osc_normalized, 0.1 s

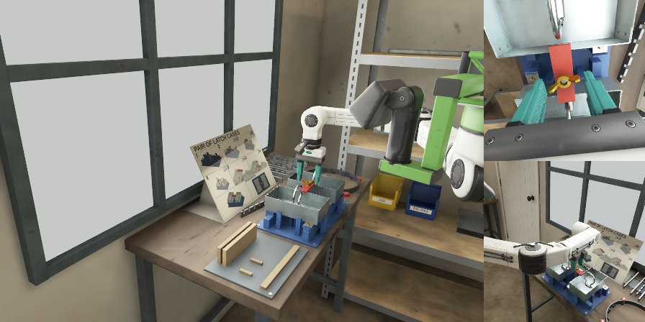R 874 -133 144, 0 0 -100, 94 35 0, 55. Base. Camera 185 841 630, 69 -64 -34, -67 -74 2

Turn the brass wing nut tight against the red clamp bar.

[-0.005, 0.002, 0.001, 0.000, 0.000, 0.326, 0.02, 0.000, 0.000, 0.000]
